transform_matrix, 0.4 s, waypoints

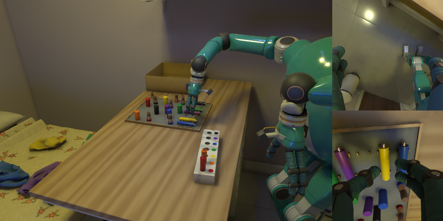R 517 -223 855, 15 0 -99, 42 91 7, 23, tips 0 -21 145, 12 19 147, -12 19 146. L 375 378 955, 0 0 -100, 0 -100 0, 126, tips 0 75 145, 12 -74 147, -12 -74 147. Camera 706 899 1411, -5 -90 -44, -100 8 -4
right matrix: -0.897 0.418 0.145 0.517 0.423 0.906 0.004 -0.223 -0.130 0.065 -0.989 0.855; gripper: 0.023; thumb: 0.000 -0.021 0.145; index: 0.012 0.019 0.147; middle: -0.012 0.019 0.146
left matrix: 1.000 0.000 0.000 0.375 0.000 -1.000 -0.001 0.378 0.000 0.001 -1.000 0.955; gripper: 0.126; thumb: 0.000 0.075 0.145; index: 0.012 -0.074 0.147; middle: -0.012 -0.074 0.147

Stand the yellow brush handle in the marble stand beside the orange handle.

right matrix: -0.894 0.423 0.150 0.529 0.427 0.904 -0.009 -0.230 -0.139 0.056 -0.989 0.806; thumb: 0.000 -0.021 0.146; index: 0.012 0.020 0.147; middle: -0.012 0.019 0.147
left matrix: 1.000 0.001 0.000 0.375 0.001 -1.000 0.000 0.378 0.000 0.000 -1.000 0.955
